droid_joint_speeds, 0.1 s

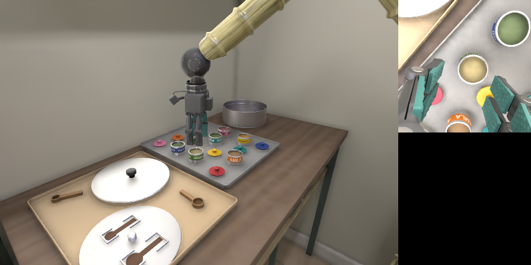R joints 141 -2 14 91 -9 -51 11, 801 -75 102, -1 1 -100, 13 -99 -1, 63. Torso joints 479. Base. Camera 547 554 408, 34 -85 -40, -93 -36 -1

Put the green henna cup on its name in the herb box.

[-0.12, 0.01, -0.03, -0.04, -0.06, 0.10, -0.11, 0.44, 0.001, 0.000, 0.000, 0.00]
